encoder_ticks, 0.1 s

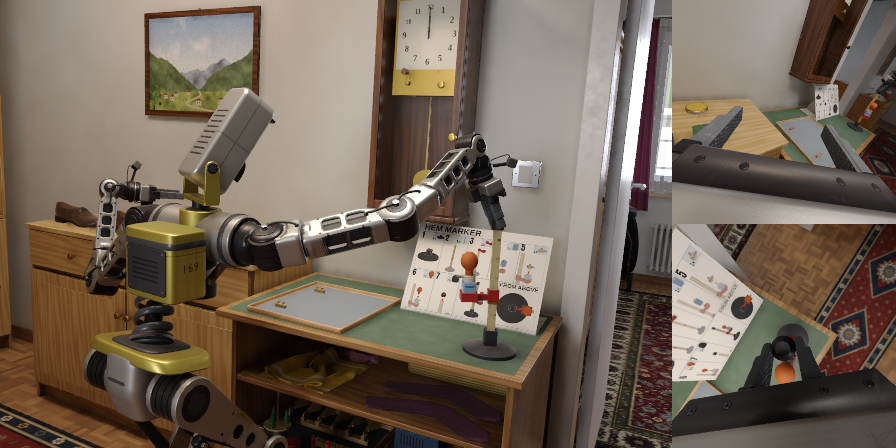R joints 116 58 -78 50 -115 102 25, 504 -586 345, 33 -28 -90, -65 -76 0, 31. L joints 1 43 68 119 -70 88 -21, 325 416 327, 83 -56 -7, -56 -83 4, 110. Torso joints 237. Base. Camera -973 -1100 570, 81 56 -16, 57 -82 4
3369,2709,1161,2617,736,3209,2329,31,2061,2535,2824,3403,1251,3046,1811,110,237,0,0,2048

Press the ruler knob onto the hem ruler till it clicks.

3366,2712,1161,2623,737,3209,2332,0,2060,2534,2824,3403,1251,3045,1811,110,237,0,0,2048
